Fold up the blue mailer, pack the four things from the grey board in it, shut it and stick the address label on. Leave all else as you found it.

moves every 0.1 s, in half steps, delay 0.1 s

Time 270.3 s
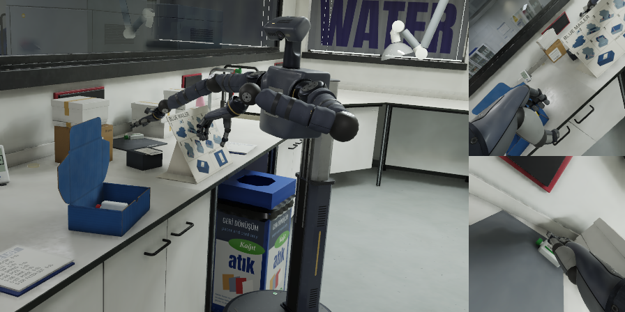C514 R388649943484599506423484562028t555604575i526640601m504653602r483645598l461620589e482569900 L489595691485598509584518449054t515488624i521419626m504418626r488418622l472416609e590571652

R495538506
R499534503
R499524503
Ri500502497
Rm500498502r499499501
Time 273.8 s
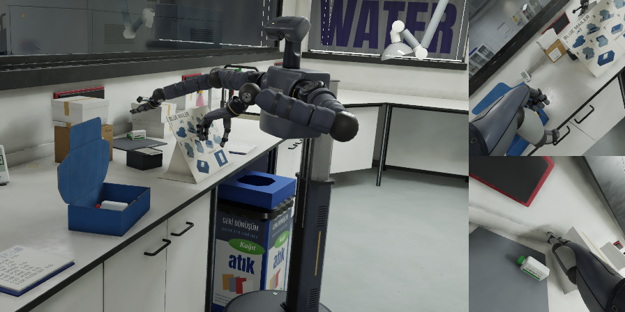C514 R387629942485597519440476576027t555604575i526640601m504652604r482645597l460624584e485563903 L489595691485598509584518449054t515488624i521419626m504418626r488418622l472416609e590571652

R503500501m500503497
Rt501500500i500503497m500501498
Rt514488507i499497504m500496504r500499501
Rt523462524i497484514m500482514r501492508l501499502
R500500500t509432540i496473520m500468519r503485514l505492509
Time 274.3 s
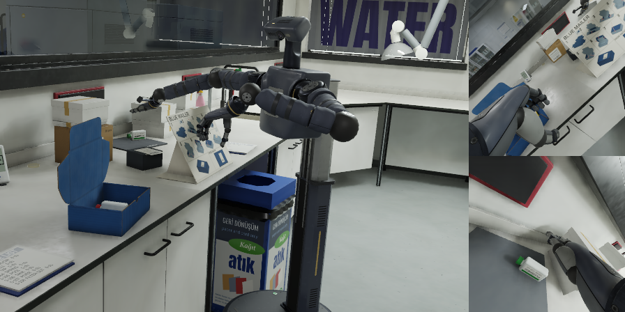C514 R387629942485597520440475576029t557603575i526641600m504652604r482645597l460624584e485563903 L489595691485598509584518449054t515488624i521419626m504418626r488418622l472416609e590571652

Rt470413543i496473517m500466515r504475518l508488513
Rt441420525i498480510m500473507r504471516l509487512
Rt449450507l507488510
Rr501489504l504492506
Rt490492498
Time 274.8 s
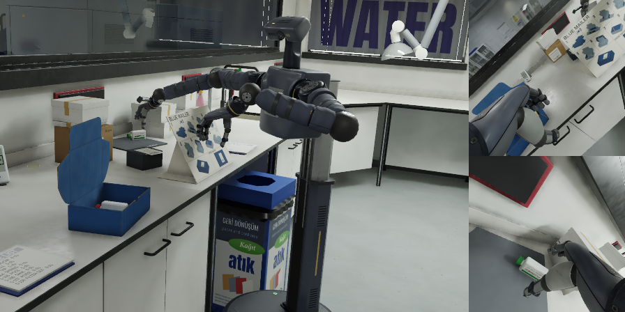C514 R387629942485597520440475576096t525495625i521607624m504608625r487611621l470609599e485563903 L489595691485598509584518449054t515488624i521419626m504418626r488418622l472416609e590571652

hold
Rr500499500
hold
Rt500502500i500497501m500498500r500498500l500499501
R492514513506496506500t500510501i500485501m500489500r500490500l500493504
R479534532517492514500t500515501i500484501m500487500r500488500l500491504
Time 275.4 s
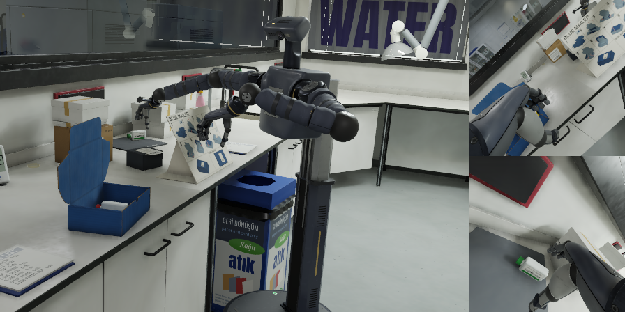C514 R387629942485597520440475576096t515488623i521605624m504606625r487606622l472604602e485563903 L489595691485598509584518449054t515488624i521419626m504418626r488418622l472416609e590571652

R477544533517492514500t500515501i500487500m500487500r500488500l501492504
R482544523509496508500t500507500i500495500m500494500r500495500l501493503
R490540514504498505500t500504500m500495500r500495500l500494503
R494536508t500504500i500498500m500499500r500495500
R497530505t500501500i500500501m500497500r500496500
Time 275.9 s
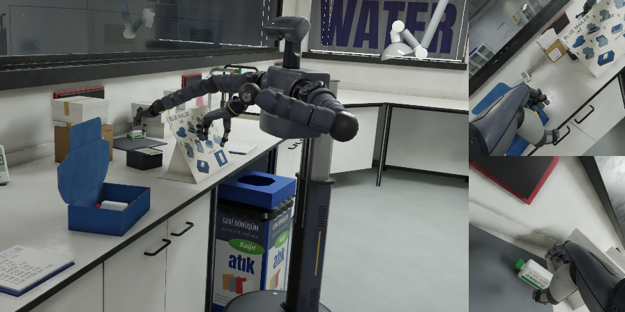C514 R382640949475593528439463570069t515505624i521587625m504590625r488592622l472592608e479569897 L489595691485598509584518449054t515488624i521419626m504418626r488418622l472416609e590571652

R498526501i500501500
R500524500i500501500
R500522500
R500516500
hold
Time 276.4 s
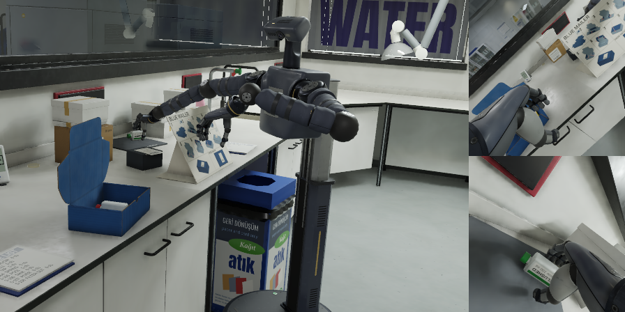C514 R382647950475593528439462570067t515506624i521588625m504588625r488588622l472590609e475575893 L489595691485598509584518449054t515488624i521419626m504418626r488418622l472416609e590571652

hold
Rt500502500i500499500m500498500r500498500l501498500
Rt500506500i500495500m500495500r500495500l501495500
Rr500495500l500495500
Rt500505500i500495500m500495500r500495500l500495500
Rt500504500i500495500m500495500r500495500l500495500
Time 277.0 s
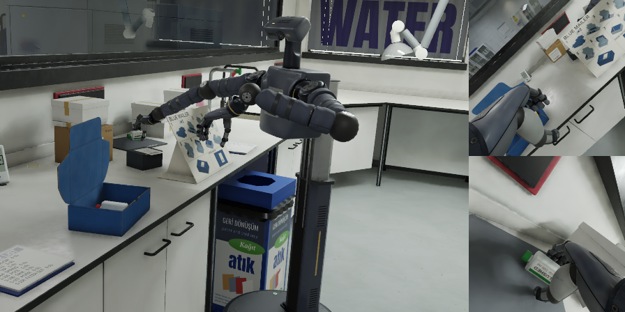C514 R382648950475593528439462570060t515509624i521585625m504584625r488585622l473586609e475576892 L489595691485598509584518449054t515488624i521419626m504418626r488418622l472416609e590571652

Rt499504500i500495500m500495500r500495500l500495500
Rt499504500i500495500m500495500r500495500l500495500
Rt500504500i500495500m500495500r500495500l500495500
Rt500504500i500495500m500495500r500495500l500495500
Rt500504500i500495500m500495500r500495500l500495500
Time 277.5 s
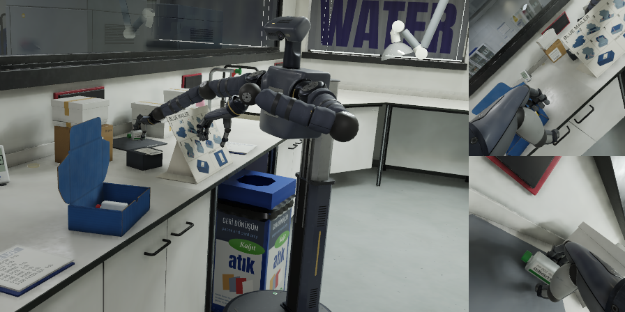C514 R382648950475593528439462570045t515516624i521576626m504576625r488576622l473577609e475576892 L489595691485598509584518449054t515488624i521419626m504418626r488418622l472416609e590571652

Rt500504500i500494500m500495500r500495500l500495500
Rt500504500i500494500m500496500r500495500l500495500
Rt500504500i500494500m500496500r500495500l500495500
Rt500504500i500494500m500496500r500495500l500495500
Rt500504500i500494500m500496500r500495500l500495500
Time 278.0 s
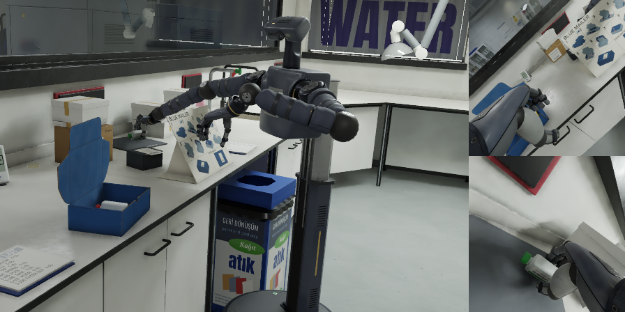C514 R382648950475593528439462570031t515522624i521567626m504569625r488568622l472569609e475576892 L489595691485598509584518449054t515488624i521419626m504418626r488418622l472416609e590571652

Rt500504500i500494500m500496500r500495500l500495500
Rt499500500i500499499m500495500r500495500l500495500
Rt500499500i500499499m500495500r500495500l500495500
Rm499498500r500497500l500495500
Rt501510498i500494499m500500499r500499500l500498500
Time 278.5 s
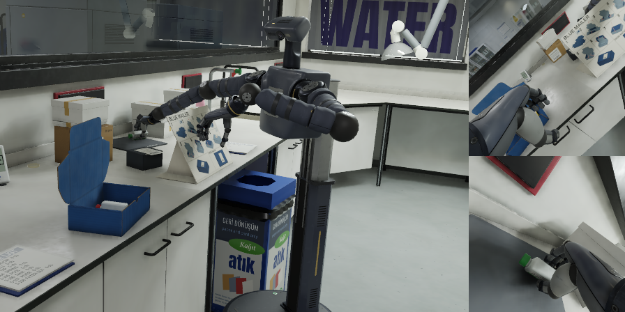C514 R382648950475593528439462570025t515523625i521563625m504562625r488561622l472561609e475576892 L489595691485598509584518449054t515488624i521419626m504418626r488418622l472416609e590571652

Rt501520496i499490498m500499499r500498499
Rt502527492i499487496m500496498r500497499
Rt502524493i499486496m500495498r500496498
Rt501524493i500484495m500493498l500499500
Rt501523493
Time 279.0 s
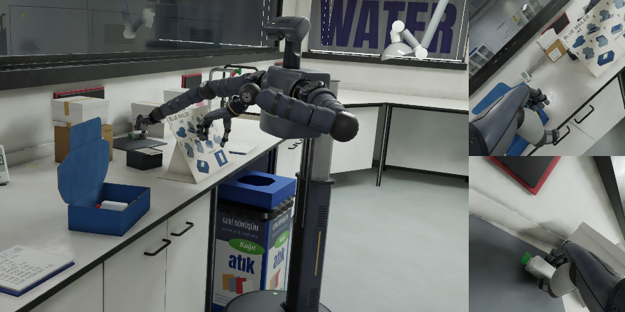C514 R382648950475593528439462570021t516527624i521563626m504563625r487561622l472559609e475576892 L489595691485598509584518449054t515488624i521419626m504418626r488418622l472416609e590571652

R500494500
R499486498
R505472496e510468520
R510456493
R518440484
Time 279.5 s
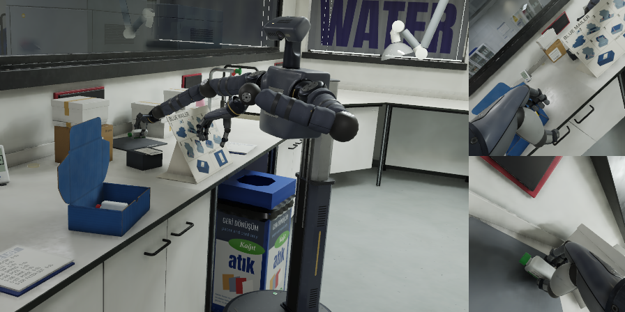C514 R382645949475593528439462570021t516526625i522562626m504562625r487560622l472558609e476572894 L489595691485598509584518449054t515488624i521419626m504418626r488418622l472416609e590571652

R523428474
R519444479500500500500
R508476491
hold
Rt500524492i498484494r501497499
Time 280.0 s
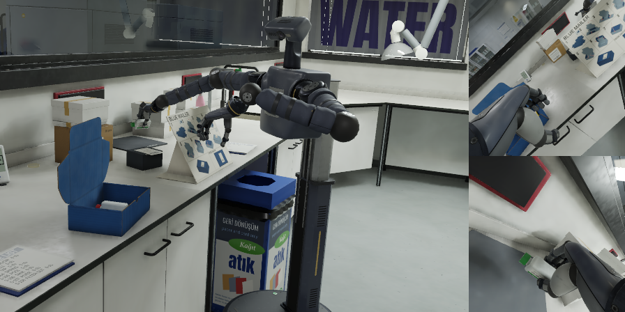C514 R386631945475592529440462570021t516526625i522562626m504562625r487560622l472558609e486564904 L489595691485598509584518449054t515488624i521419626m504418626r488418622l472416609e590571652

hold
hold
R503498501
R501498504
hold
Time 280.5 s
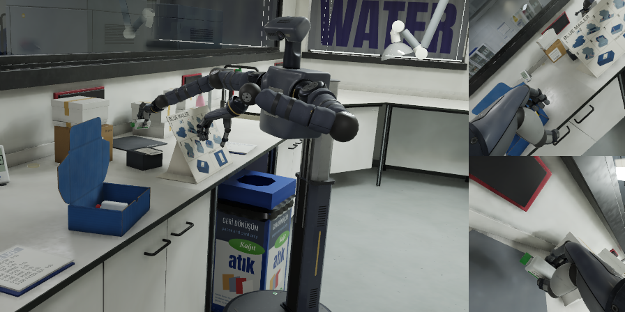C514 R386631945475593529439462570021t516527624i520563626m504562625r488560622l472558609e486564904 L489595691485598509584518449054t515488624i521419626m504418626r488418622l472416609e590571652

hold
Rt499523492
hold
R505496490499500498500
R516482451494500495500
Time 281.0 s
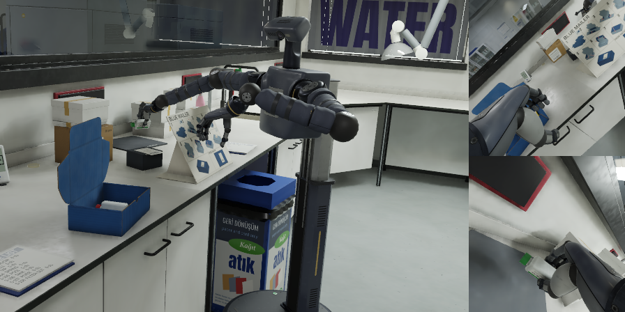C514 R386631945475593529439462570021t515526624i520562626m504562625r488560622l472558609e486564904 L489595691485598509584518449054t515488624i521419626m504418626r488418622l472416609e590571652

R526468412491500490500
R533460393488500489500
R534460390488500489500
R533462393488498489500
R533464393488492489500
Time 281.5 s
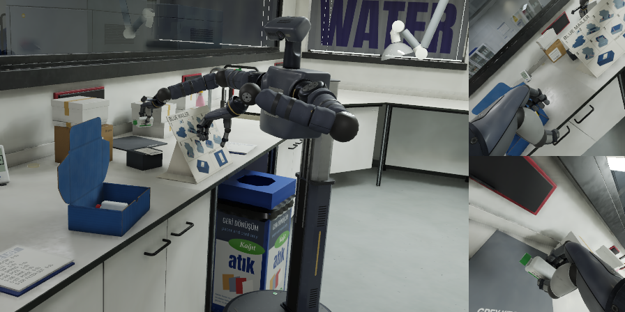C514 R393624923482596521437472573021t515526624i520562626m504562625r488560622l472558609e494561909 L489595691485598509584518449054t515488624i521419626m504418626r488418622l472416609e590571652

R538466396490476488500
R544468396493462490500
R549468396493456492500
R546468395493454492500e531504511
R542472394495456491500e521506506
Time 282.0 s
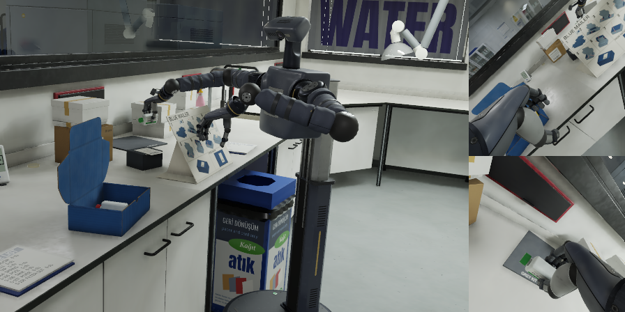C514 R404615894487599510419483556021t515526624i520562626m504562625r488560622l472558609e502560913 L489595691485598509584518449054t515488624i521419626m504418626r488418622l472416609e590571652

R531476392495458491500e504502501
R512488385496462493500
R494498382497464497500
R488502382499466498500
R485500381499466498500t499523493i500484494r500498499l499500500
